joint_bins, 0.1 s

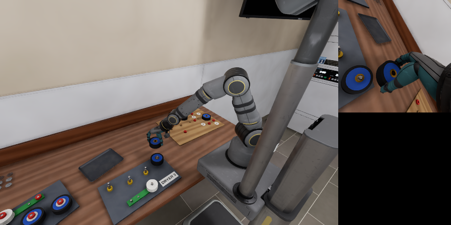R joints -60 20 -21 121 12 3 -1, 406 290 939, 0 0 -100, 85 52 0, 66, tips 12 -1 105, 18 77 106, 3 78 105. Torso joints 585. Base. Camera -183 633 1540, 69 -51 -51, -58 -81 3

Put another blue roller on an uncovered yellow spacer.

106 131 116 124 127 132 138 163 128 128 128 128 128 128 128 128 128 128 128 128 128
